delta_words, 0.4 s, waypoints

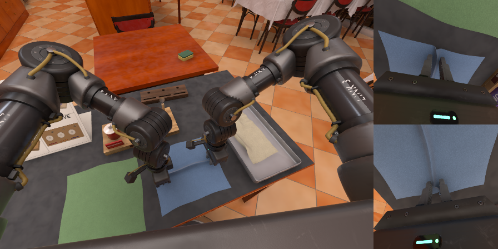R 95 572 264, 0 100 0, -36 0 93, 19. L -91 572 194, 0 100 0, -36 0 93, 19. Base. Head -7 53. Camera 586, 0 79 61, 100 0 0

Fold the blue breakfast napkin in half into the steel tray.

R down 3 away 1 tipaway 0 close 7 L down 3 close 7
